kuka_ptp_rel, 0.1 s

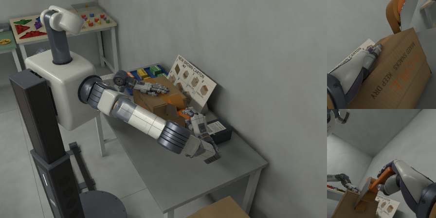R joints 53 85 -99 84 36 97 47, 390 -393 302, 33 93 -14, 13 11 99, 16, tips 9 27 124, 23 57 124, 4 59 126, -10 43 56, -22 42 51. L joints 28 22 -49 108 38 -44 2, 508 -66 166, 24 -39 -89, -54 71 -45, 30, tips 56 -104 74, 26 -143 97, 3 -153 102, -19 -145 97, -41 -122 85. Torso joints 744. Base. Camera -506 -1063 1154, 60 54 -59, 67 -74 0

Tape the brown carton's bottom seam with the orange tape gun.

R: PTP_REL {A1 -0.01, A2 0.02, A3 -0.02, A4 -0.01, A5 0.01, A6 0.07, A7 -0.01}
R: GRIP(1.0)
R: SET_thumb({thumb_x 0.9, thumb_y 0.4, thumb_z -0.8})
R: SET_index({index_x 1.1, index_y 2.3, index_z 1.7})
R: SET_middle({middle_x -0.8, middle_y 1.6, middle_z 1.1})
L: PTP_REL {A1 -0.02, A2 -0.03, A3 0.00, A4 0.05, A5 -0.09, A6 -0.05, A7 0.05}
L: GRIP(14.8)
L: SET_thumb({thumb_x -1.0, thumb_y -0.5, thumb_z 0.2})
L: SET_index({index_x 0.9, index_y 0.1, index_z 0.0})
L: SET_little({little_x 0.0, little_y 0.4, little_z 1.5})
